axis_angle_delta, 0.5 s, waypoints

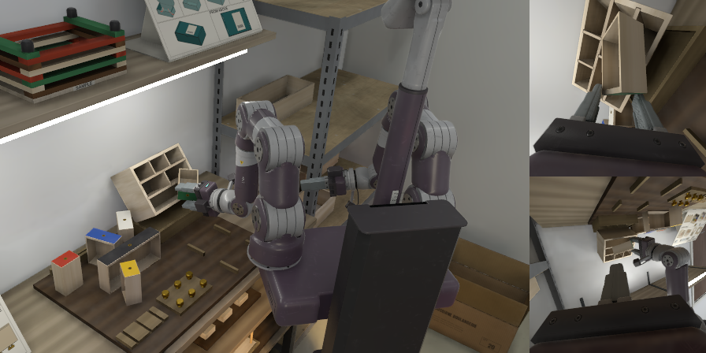R 421 -1 209, 26 93 -25, -96 27 1, 0. L 448 365 176, 67 68 -28, -7 -32 -94, 53. Base. Camera -866 489 1042, 83 -23 -51, -22 -97 8

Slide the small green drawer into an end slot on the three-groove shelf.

right position: 0.1 0.0 0.0; rotation: -0.40 0.82 -0.41 0.1; gripper: 0.0
left position: -10.3 7.0 -1.5; rotation: -0.87 0.30 0.40 33.7
